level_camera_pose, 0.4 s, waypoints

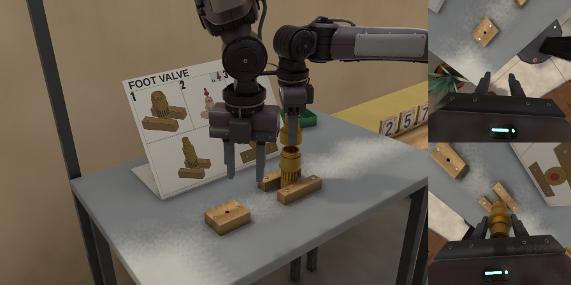R 156 403 859, 0 100 0, 5 0 100, 50. L 37 364 624, 0 100 0, 96 0 -27, 40. Base. Camera 552, -2 44 90, 100 5 0
R539601465500600500505500600050 L509591406500600500596500473040 B500500500

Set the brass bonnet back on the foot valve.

R539606465501600500506500600040 B500499500
